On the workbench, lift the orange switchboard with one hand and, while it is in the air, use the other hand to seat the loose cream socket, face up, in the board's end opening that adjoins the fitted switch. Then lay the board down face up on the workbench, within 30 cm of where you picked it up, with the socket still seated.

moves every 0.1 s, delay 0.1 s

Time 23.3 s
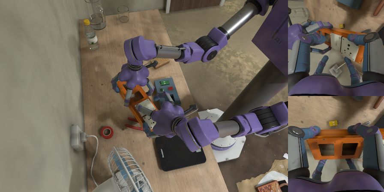C560 R490692367489599493480491402127t500422679i569491679m493569679r432509678 L513677335456567560583556498098t500562679i556500678m500444678r438498679

Rt498518499
Rt498518499
Rt498518499 Lt500498500r503502500
Rt498518499 Lt500499500r501500500
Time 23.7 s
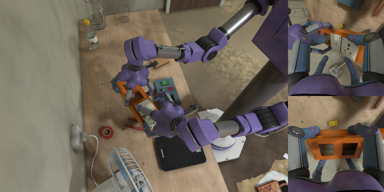C560 R490692367489599493481491402127t500422679i569491679m493569679r432509678 L513677335456567559583556498098t500562679i556500678m500444678r438498679

Rt498518499 Lt500502500i502500500m500498500r498500500
Rt498518499 Lt500505500i505500500m500495500r496501500
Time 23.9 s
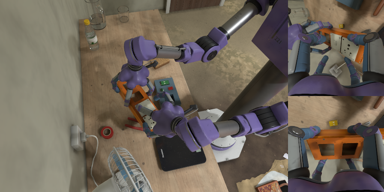C560 R490692367489599493481491402127t500422679i569491679m493569679r432509678 L513677335456567559583556498098t500562679i556500678m500444678r437497680

Rt498518499 Lt500510499i513500500m500487500r491502499
Rt498518499 Lt500510499r491502499
